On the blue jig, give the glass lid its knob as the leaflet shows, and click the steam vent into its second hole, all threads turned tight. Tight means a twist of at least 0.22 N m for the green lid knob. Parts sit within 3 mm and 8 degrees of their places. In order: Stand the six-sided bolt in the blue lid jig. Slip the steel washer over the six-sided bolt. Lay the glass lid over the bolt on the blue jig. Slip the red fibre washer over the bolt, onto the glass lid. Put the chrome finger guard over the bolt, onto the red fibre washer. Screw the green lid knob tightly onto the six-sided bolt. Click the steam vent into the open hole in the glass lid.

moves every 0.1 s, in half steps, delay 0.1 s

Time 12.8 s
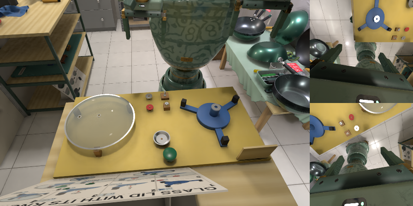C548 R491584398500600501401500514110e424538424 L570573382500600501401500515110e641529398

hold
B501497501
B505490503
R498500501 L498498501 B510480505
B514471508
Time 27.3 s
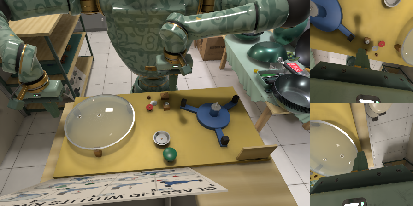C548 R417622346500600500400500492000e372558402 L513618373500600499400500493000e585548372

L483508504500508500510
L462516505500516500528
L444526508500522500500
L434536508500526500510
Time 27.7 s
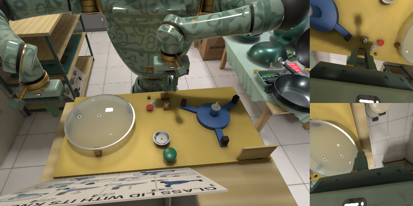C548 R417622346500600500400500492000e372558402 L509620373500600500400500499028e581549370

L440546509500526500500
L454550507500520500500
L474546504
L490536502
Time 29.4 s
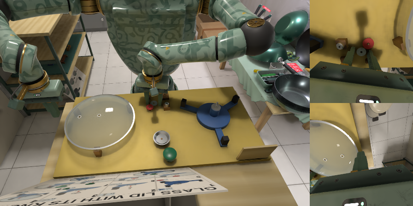C548 R417622346500600500400500492000e372558402 L495640375500600500402500518038e565564364

hold
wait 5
L500496502
L500474502e504488501
L500446502
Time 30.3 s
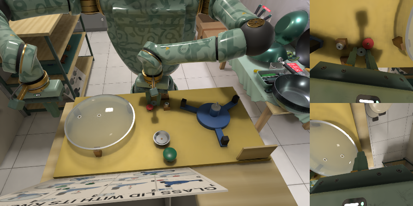C548 R417622346500600500400500492000e372558402 L495640375500600500402500517027e565564364

L500416502
L506400499
L531406490502496500500
L562428482502492500500
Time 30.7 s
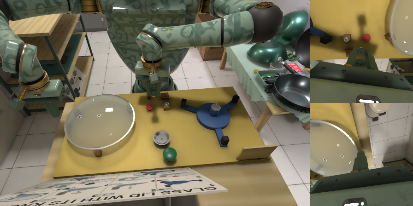C548 R417622346500600500400500492000e372557402 L496624375500600499402500517027e567553366

L586458474500488500500e594484530
L601482468500486500500
L607494465502486500500
L609496464501486498500
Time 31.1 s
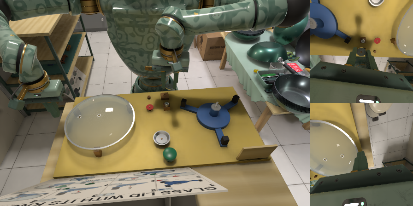C548 R417622346500600500400500492000e372558402 L512613370499600500400499510027e585548372

L609498466500486498500
L609498466500486498500
L607498467500486498500
L599502469500486498500
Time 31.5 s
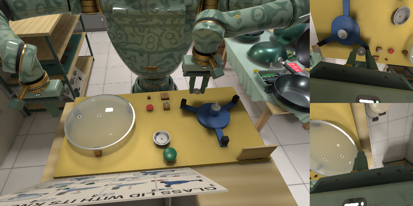C548 R417622346500600500400500492000e372558402 L535612362499600500400499500027e605550384

L569516478
L536528489500496498500
L513522495
hold
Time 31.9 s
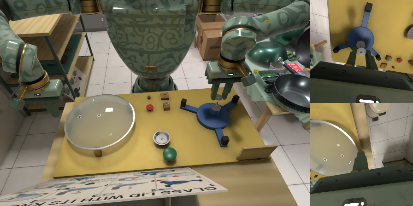C548 R417622346500600500400500492000e372558402 L550615357500600500400500493027e614555392

L500500502
hold
hold
L500502502
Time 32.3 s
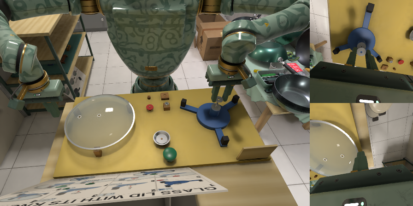C548 R417622346500600500400500492000e372558402 L550616356500600500400500493027e614555392

L500506502
L500508500502498501500
L500510500
L500510502500500500500
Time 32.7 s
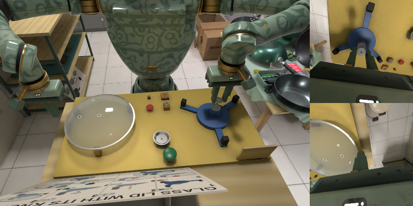C548 R417622346500600500400500492000e372558402 L550618356500600500400500492027e614556392

L500510502
L500510500
L500510500
L500510502
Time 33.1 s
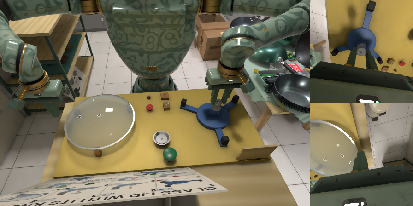C548 R417622346500600500400500492000e372558402 L550620356500600500400500492027e614557392

L500510502
L500510502
L500510500
L500510500
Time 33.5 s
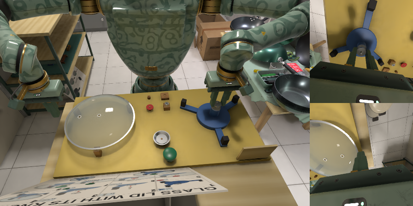C548 R417622346500600500400500492000e372558402 L550622357500600501400500492027e614558392

L498510500
L499510502
L500508502
hold
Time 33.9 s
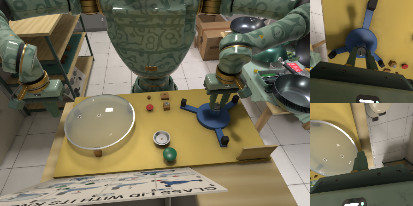C548 R417622346500600500400500492000e372558402 L550625357500600501400500492027e614559391

hold
L500500500500500500510
hold
hold
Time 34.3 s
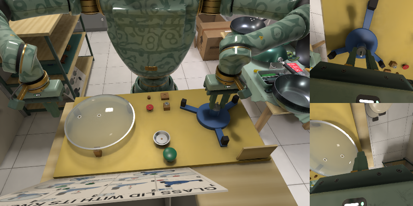C548 R417622346500600500400500492000e372558402 L550625356500600500400500492037e614560391

hold
L500498502
L500496502
L500490502
L500470500
L494452500500500500495
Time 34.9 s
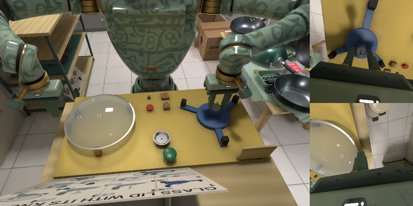C548 R417622346500600500400500492000e372558402 L550625357500600501400500492037e614559391

L465450499
L431462497500500500494
L407480492
L395496492500500500494
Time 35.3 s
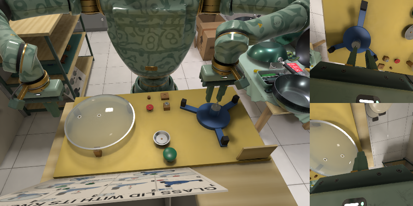C548 R417622346500600500400500492000e372558402 L543616356500600501400500492026e609553387

L393504492
L393504494498500500493
L391504494
L393506492498500500496
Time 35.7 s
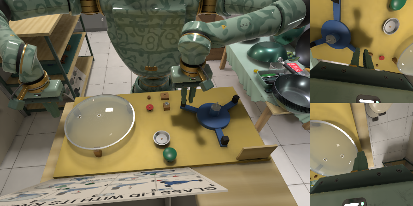C548 R417622346500600500400500492000e372558402 L520616354500600501400500492013e590550374

L391506493
L393506492500500502493e400508474
L397508493e404514481
L405514493e410518488
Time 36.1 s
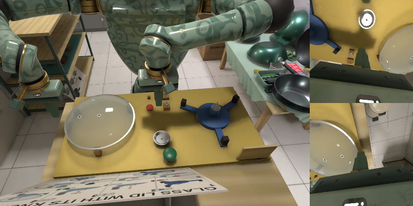C548 R417622346500600500400500492000e372558402 L497617353501600501400501492000e568550366

L437524495e440522492
L470530497e472524495
L492522500
L498508500
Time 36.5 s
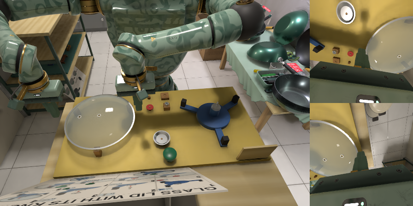C548 R417622346500600500400500492000e372558402 L483622352501600501400501492000e554554364

L500500500498500500500
hold
R500502500 L500502500
R500516502 L500514502
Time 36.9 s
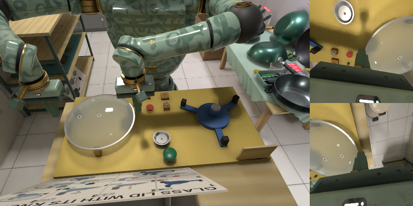C548 R417622346500600500400500492000e372558402 L483623352500600500400500492000e554554364

R499530502 L500526502
R499538502 L500530500
R499540502 L498528499
R500534502 L498526500
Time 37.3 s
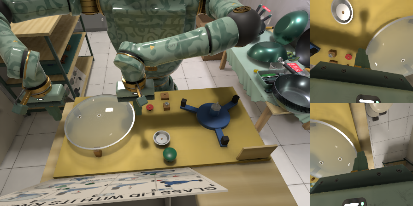C548 R417627346500600500400500492000e372560401 L483627352500600500400500492000e554557364

R502526501 L498522500
R507512502 L494514500
R511504501 L490504501
R515498500 L488498501
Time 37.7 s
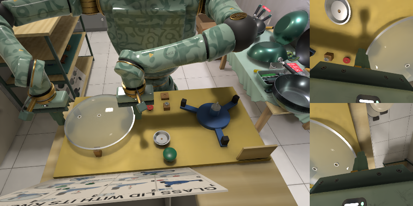C548 R417633346500600500400500492000e372563401 L482632352500600500400500492000e552561364

R513498503 L488498501
R513498503500500500500 L487498499
R515494502 L485494500
R515474502 L486474501
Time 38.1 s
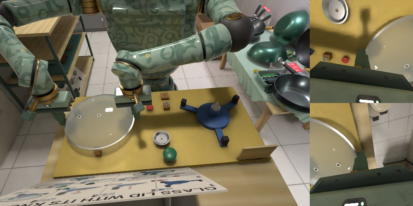C548 R418633346499600500400499493000e373563400 L481632352501600500400501492000e550561364

R519450503 L490450502
R537428509499500496500 L510428506
R563424513501502496500 L534422506500504506500
R594444513501502496500 L565442504
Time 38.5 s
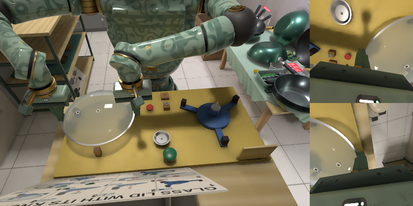C548 R420625346498600499400498494000e373559400 L482624352503600500400503492000e552555364

R617470516501502496500 L588468507500504506500
R628484515501502496500 L599484508501504506500
R630488517501502496500 L601488508501504504500
R630490517501502496500 L601488509501504504500e605510533
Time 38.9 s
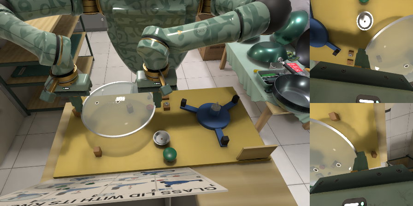C548 R440618348498600500400498496000e383555391 L502617352502600500400502495000e572550367

R628492517499502494500 L601490509500506506500
R630492517499504494500 L601494509
R630494517 L601496509501504504500
R630496515500502494500 L601496507501504504500
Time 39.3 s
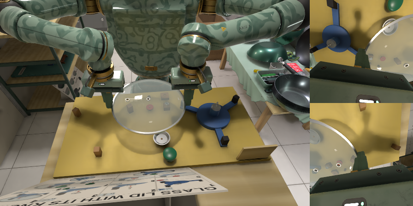C548 R464617351497600500400497500000e400555379 L527616353501600499400501499000e595552376

R630498515499502494500 L601498507501506504500
R630500517499504494500 L601500509
R630500517e607518481 L600502512501504506500
R630498517498502492500 L599500510501504506500
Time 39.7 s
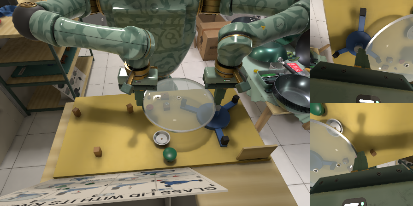C548 R489618354497600500400497503000e421555372 L551617353502600499400502502000e613556391

R626500516498502492500 L597502508501506504500
R617506514499504494500 L587508509
R602512511 L572514509501504504500
R570520509 L538522505
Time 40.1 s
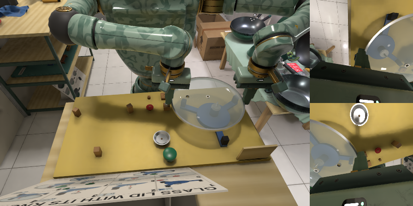C548 R512619356497600501400497506000e443558372 L575618354502600499400502505000e624561407

R538524505 L507526504501502506500
R519516501 L489516505
hold
hold
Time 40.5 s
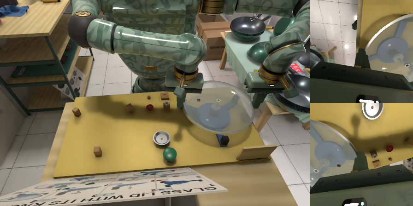C548 R520625357497600501400497507000e451561373 L582623354502600499400502506000e627563412

R513494503
hold
R513498503499500494500 L482498502
R514504507499502494500 L483506504501504506500
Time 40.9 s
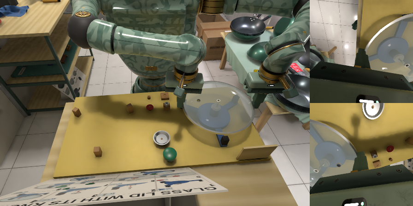C548 R520625357497600501400497507000e451561373 L582624354502600499400502506000e627563412

R515512509497502495500 L484514504
R514516507 L484520504
R513518503499500494500 L483520504501502506500
R513518501 L483518504
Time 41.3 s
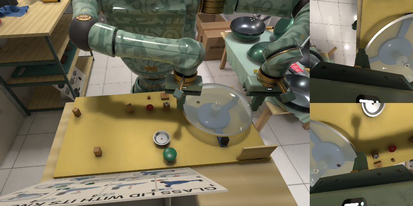C548 R520629358498600501400497508000e451563373 L582628354502600499400502507000e627564412

R513514501 L482514502
hold
R513496503 L483498504
hold
hold
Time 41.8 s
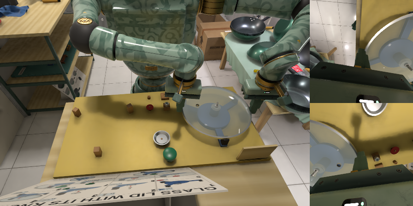C548 R520632358498600501400498509000e451566373 L582630354502600499400502508000e627565411

R507496502 L490498502
R502496501 L497496503
R498496500 L502496501
R494492500e487504497 L508492500
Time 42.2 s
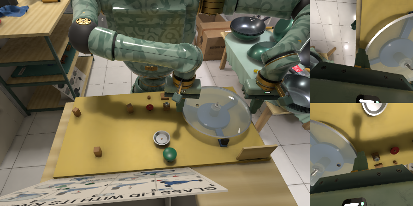C548 R520632359499600500400499508000e450566372 L582630354501600500400501508000e627565412

R492470500e487490497 L508472500
R490448502e487472497 L500450502500500500510
R481426505499502496500e472458497 L481432505500498500506
R465422509498504492500e445460495 L459430508
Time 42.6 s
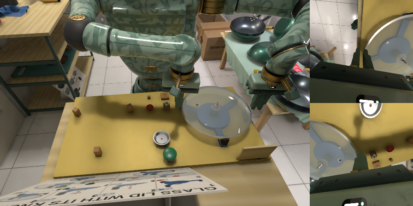C548 R518624359500600500400500508000e448563372 L583623354500600500400500508010e627564413

R437444512496506483500e400486494 L428456510500496500507
R413472516495508472500 L404488514500496500510
R401486517494510468500 L394502514500496500500
R400490519494510468500 L394504514500496500504
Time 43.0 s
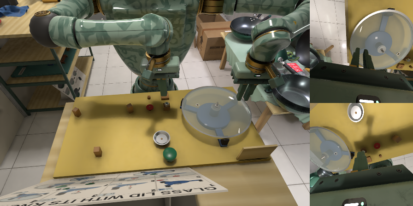C548 R503613361516599496402516513000e427560371 L567616357500600500400500505012e624560406

R402492519494510468500 L394506514500494502500
R400494519495510470500 L394506514500494502505
R399494517495510470500 L395504516500494500500
R400492519495510470500 L397504516500496500505
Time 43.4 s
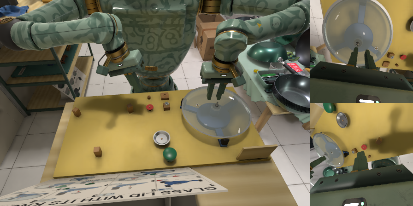C548 R482611365537592489410539519000e395568381 L544617360500600500400500501021e613557390

R400490519494510468500 L396506514499496502500
R402490519494510468500 L396506514499494502504
R403490516495510470500 L395504516500494500500
R407490515495510472500 L394504514500496500505
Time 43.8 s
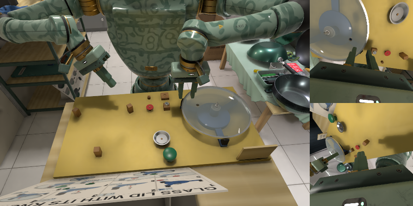C548 R460609369556580481423560523000e368575407 L521619363500600500400500497030e596554376

R427492512495508479500 L396506514500496502500
R452494508496506484500 L398512513499494502503
R478496503 L414532511
L432552509500498502500
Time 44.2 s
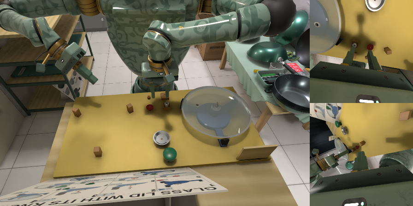C548 R447608371566571475434571525000e358572432 L499621367501600500400501493038e573552367

L462552503500498502500
L485542500
R500498502 L498524500
hold
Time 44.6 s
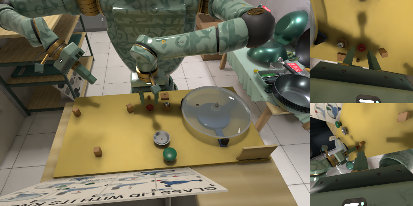C548 R446608371566571475434571525000e357571434 L492631368500600500400500492038e563558364

L502500500
hold
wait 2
L500510500
L500522500
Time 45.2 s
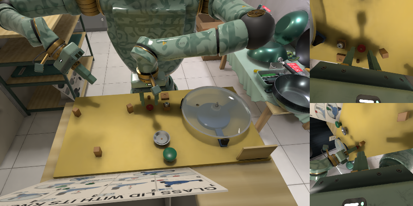C548 R446608371566571475434571525000e357571434 L492632368500600500400500492038e563559364

L500524502
L500520502
hold
L500504502
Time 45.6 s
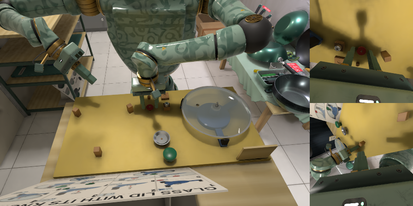C548 R446608371566571475434571525000e357571434 L492636368500600500400500492038e563562364

hold
L500500500500500500462
hold
hold
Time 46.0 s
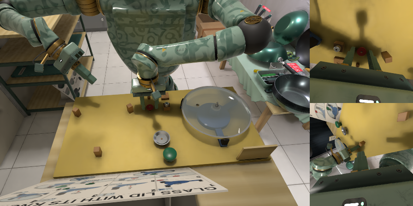C548 R446608371566571475434571525000e357571434 L492637368500600500400500492037e563563364

hold
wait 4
L500486502
L500466502
L512444499
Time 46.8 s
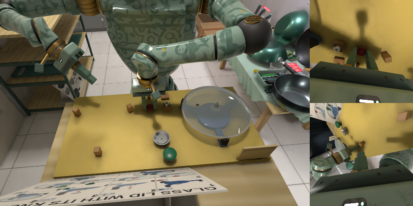C548 R446608371566571475434571525000e357571434 L492636368500600500400500492027e563562364

L532428496
L556434492
L580454488
L595472484e592494528
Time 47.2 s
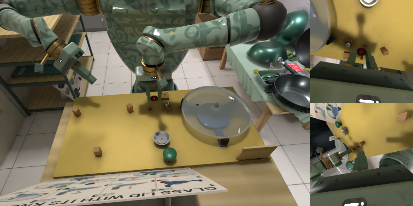C548 R446608371566571475434571525000e357571434 L498623367499600499400499492027e570552366

L601482483
L601486483
L599484483
L599484483
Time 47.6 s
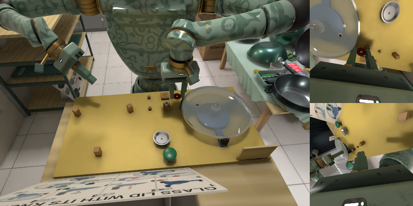C548 R446608371566571475434571525000e357571434 L519618363499600500400499492027e591552374

L601484483
L601486483
L596490486
L574502490
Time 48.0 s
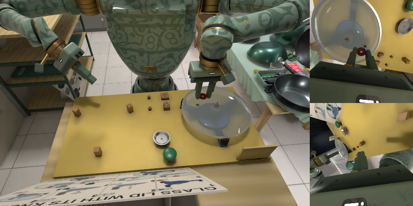C548 R446608371566571475434571525000e357571434 L540615358499600500400499492027e608553386

L544518493
L517524496
hold
hold
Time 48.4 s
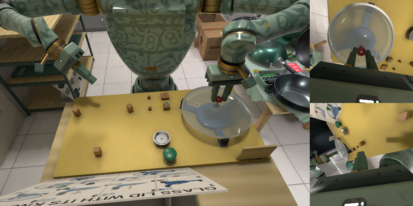C548 R446608371566571475434571525000e357571434 L550617357500600500400500492027e614556392

L500498502
hold
L500502500
L500504500
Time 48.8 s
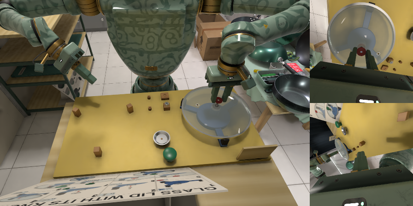C548 R446608371566571475434571525000e357571434 L550617357500600500400500492027e614556392

L500506500
L500508502
L500510502
L500510500
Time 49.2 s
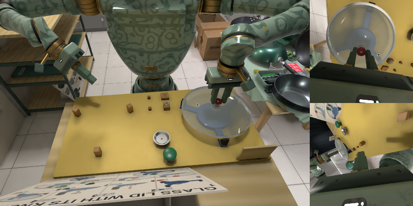C548 R446608371566571475434571525000e357571434 L550619356500600500400500492027e614557392

L500508500
L500508502
L500508502
L500510500
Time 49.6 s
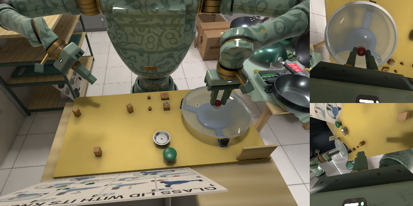C548 R446608371566571475434571525000e357571434 L550621356500600500400500492027e614558392

L500510500
L500510502
L500506502
hold
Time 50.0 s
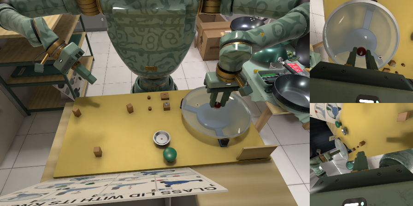C548 R446608371566571475434571525000e357571434 L550623357500600500400500492027e614559392

hold
L500500500500500500510
hold
L500498500
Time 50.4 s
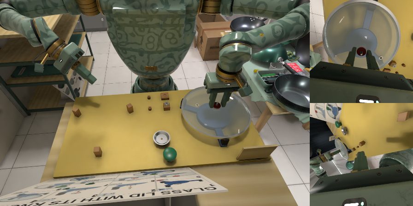C548 R446608371566571475434571525000e357571434 L550624357500600500400500492037e614559392

L500496500
L500490500
L500470502
L493454498500500500506
